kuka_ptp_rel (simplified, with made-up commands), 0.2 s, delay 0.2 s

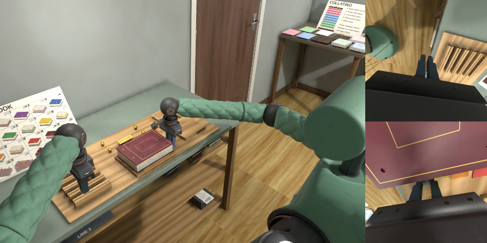R joints 68 34 -68 94 72 -100 -36, 834 -139 826, 0 0 -100, 100 0 0, 20. L joints 114 65 -109 115 100 -88 -42, 687 374 1004, 1 0 -100, 100 0 1, 6. Torso joints 581. Base. Camera -32 616 1733, 60 -57 -56, -70 -72 -1

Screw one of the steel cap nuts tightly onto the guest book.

R: PTP_REL {A1 1.66, A2 -0.24, A3 1.02, A4 0.34, A5 1.39, A6 -2.13, A7 0.27}
R: GRIP(0.0)
L: GRIP(7.8)
